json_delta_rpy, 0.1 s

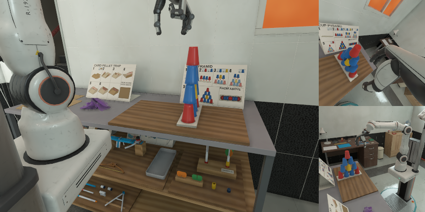R 484 -303 1268, 0 0 -100, 29 -96 0, 89, tips 21 11 177, 34 121 178, 9 121 178, -14 57 94, -30 55 84. Base. Camera -339 -365 1214, 93 14 -34, 14 -99 -3

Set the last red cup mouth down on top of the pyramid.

{"done": true}
